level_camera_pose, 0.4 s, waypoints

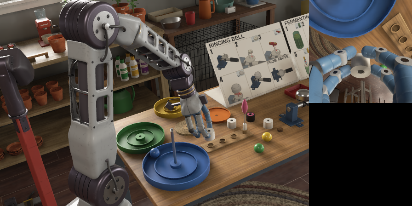R 83 696 1046, 27 96 -7, 28 -1 96, 7, tips 18 -13 143, 18 10 141, -18 23 146, -18 -23 146. Base. Camera 835, -6 48 88, 99 12 0
R521674512527596493528499596007t500500500i500500500m500500500r500500500 B500500500

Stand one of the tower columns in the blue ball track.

R497656513523596484558500581007t500499500i500499499m500485495r500516495
